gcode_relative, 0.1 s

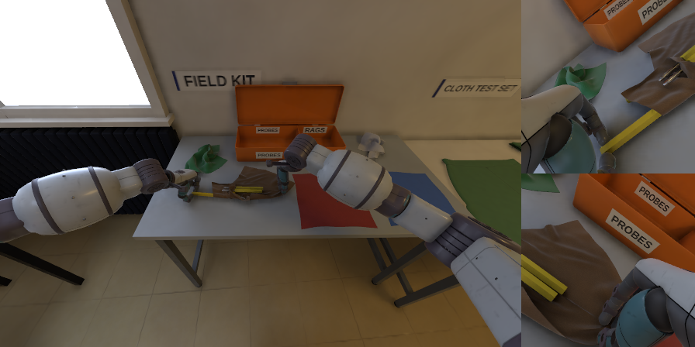R 712 -95 843, -24 -1 -97, 97 9 -24, 5, tips 21 45 153, 30 71 155, 6 71 154. L 696 289 819, -1 0 -100, -98 21 1, 3, tips 25 -41 134, 27 -72 135, 9 -56 78. Base. Head 0 45. Camera 195 0 1448, 71 0 -71, 0 -100 0

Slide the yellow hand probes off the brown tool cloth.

T1 G91 G1 X0.0 Y0.0 Z0.0 A0.0 B0.0 C0.0 S8.0
T2 G91 G1 X0.2 Y2.4 Z0.3 A0.0 B0.0 C0.0 S0.0
